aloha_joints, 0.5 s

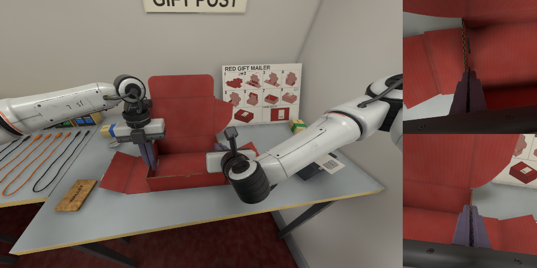R joints 101 33 -119 136 -156 90 -63, 496 -129 68, 86 -4 -52, -4 -100 0, 3. L joints 94 27 -91 87 -79 96 -120, 459 114 49, -16 0 -99, -1 -100 0, 2. Torso joints 253. Base. Head -9 40. Camera 153 -13 431, 76 -11 -64, -15 -99 0
[1.637, 0.471, -1.580, 1.525, -1.376, 1.676, -2.087, 0.02, 1.765, 0.569, -2.077, 2.368, -2.721, 1.578, -1.096, 0.02, 0.253, 0.000, 0.000, 0.000, -0.149, 0.701]

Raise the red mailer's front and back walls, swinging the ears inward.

[1.634, 0.476, -1.584, 1.545, -1.392, 1.655, -2.064, 0.00, 1.745, 0.559, -2.089, 2.386, -2.729, 1.592, -1.082, 0.04, 0.252, 0.000, 0.000, 0.000, -0.149, 0.701]
